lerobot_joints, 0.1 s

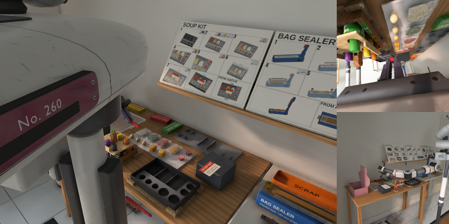R joints -54 77 79 62 57 106 99, 768 101 132, -31 -71 -63, 91 -41 1, 8. Torso joints 632. Base. Camera -123 -332 660, 87 23 -44, 28 -96 3
{"j1.pos": -54.2, "j2.pos": 77.1, "j3.pos": 78.6, "j4.pos": 62.4, "j5.pos": 56.6, "j6.pos": 105.5, "j7.pos": 98.9, "grip.pos": 7, "t1.pos": 632.3, "forward.pos": 0.0, "left.pos": 0.0, "turn_left.pos": 0.0}

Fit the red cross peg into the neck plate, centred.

{"j1.pos": -59.3, "j2.pos": 79.9, "j3.pos": 83.1, "j4.pos": 62.3, "j5.pos": 53.2, "j6.pos": 107.2, "j7.pos": 103.7, "grip.pos": 0, "t1.pos": 633.3, "forward.pos": 0.1, "left.pos": 0.1, "turn_left.pos": 0.0}
